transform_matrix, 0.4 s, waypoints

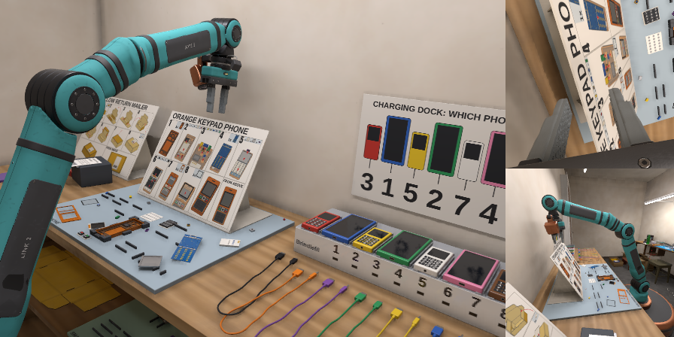R 816 65 312, -13 0 -99, -99 8 13, 40. Base. Camera -113 -776 496, 77 57 -28, 61 -79 5
matrix: -0.076 -0.989 -0.130 0.816 -0.997 0.077 -0.002 0.065 0.012 0.130 -0.991 0.312; gripper: 0.040
base: 0.000 0.000 0.000

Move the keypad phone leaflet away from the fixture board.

matrix: -0.055 -0.989 -0.137 0.816 -0.999 0.054 0.006 0.068 0.002 0.137 -0.991 0.267
